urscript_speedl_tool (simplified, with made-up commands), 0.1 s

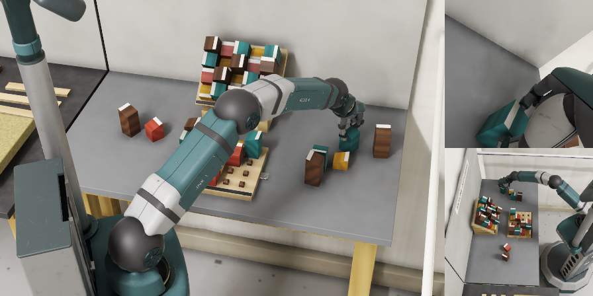R 302 1211 1414, 3 100 -2, 68 0 73, 22, tips 15 21 124, 15 72 125, 6 43 69. Base. Camera 1270, -3 66 75, 100 4 0

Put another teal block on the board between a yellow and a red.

speedl(in_tool([0.000, 0.000, 0.000, -0.03, -0.15, -0.26]), a=5)
rq_move(236)
set_thumb([0.000, 0.000, 0.000])
set_index([0.000, 0.000, 0.000])
set_middle([0.000, 0.000, 0.000])
set_base([0.000, 0.000, 0.00])
